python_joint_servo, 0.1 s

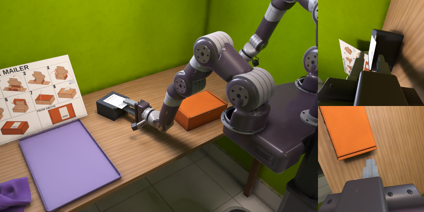R joints 9 12 52 96 -92 -26 2, 453 -155 170, 36 38 -85, 93 -15 33, 0. L joints 8 63 75 23 9 -69 -93, 612 300 80, 96 28 -5, -5 -1 -100, 32. Torso joints 765. Base. Camera -339 771 790, 68 -47 -56, -55 -83 2
right.servo_j([0.164, 0.203, 0.903, 1.684, -1.607, -0.450, 0.041])
right.gripper.move(0.000)
left.servo_j([0.143, 1.108, 1.305, 0.409, 0.150, -1.211, -1.625])
left.gripper.move(0.032)
torso.move(0.765)
base.move(0.000, 0.000, 0.000)

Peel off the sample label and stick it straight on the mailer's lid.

left.servo_j([0.145, 1.117, 1.300, 0.406, 0.148, -1.210, -1.624])
left.gripper.move(0.000)
